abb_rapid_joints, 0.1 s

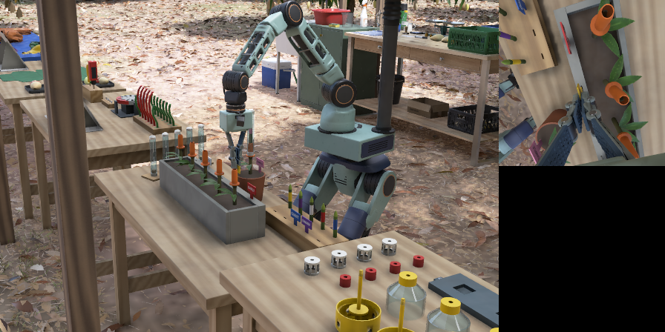R joints 26 34 32 100 -21 53 -61, 530 -17 897, 0 1 -100, 97 -26 0, 2. Torso joints 305. Camera 1863 1502 1550, -64 -70 -31, -74 67 1
MoveAbsJ [26.3,33.7,32.0,99.8,-21.1,52.7,-60.7], vmax, fine, tool0;
g_MoveTo 1.6;
Set_torso [305.3];

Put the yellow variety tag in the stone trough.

MoveAbsJ [26.0,34.1,31.6,100.1,-21.6,51.9,-60.4], vmax, fine, tool0;
g_MoveTo 0.0;
